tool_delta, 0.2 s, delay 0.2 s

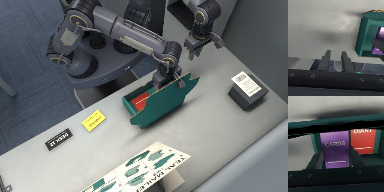R 96 828 498, 0 100 0, -83 0 -56, 59. L 219 749 609, 0 100 -1, -83 0 -56, 26. Base. Camera 1689, 1 88 48, 100 -1 0

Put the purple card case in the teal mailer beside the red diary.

R500500541500500500490 L500500500 B500500500
